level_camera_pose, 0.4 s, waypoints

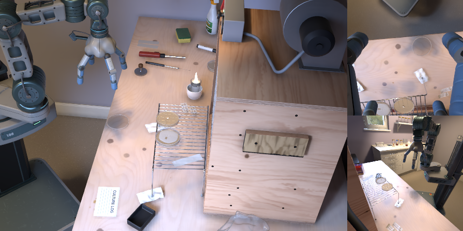R -222 999 1375, -1 100 0, 83 1 56, 154, tips 0 -86 158, 87 0 158, 0 87 158, -87 0 158. Camera 1302, 2 66 76, 100 -3 0
R445750594499600500583501556154t500500500i500500500m500500500r500500500

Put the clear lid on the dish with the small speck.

R442784613498600501593501537147t500504500i495500500m500495500r505500500
